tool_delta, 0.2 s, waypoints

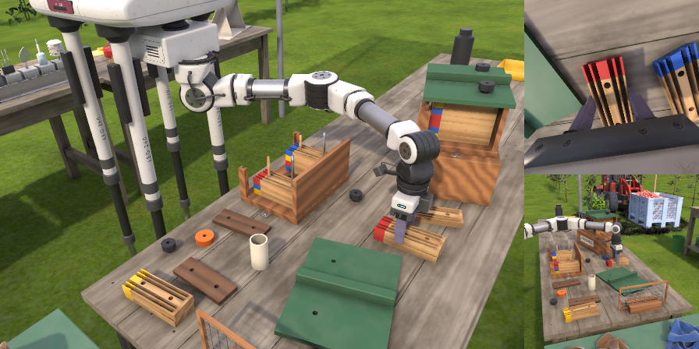R 306 638 740, 0 100 -1, 59 1 81, 55. Base. Camera 672, -3 53 85, 100 5 0

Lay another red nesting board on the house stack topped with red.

R504500480500500500489 B500500500
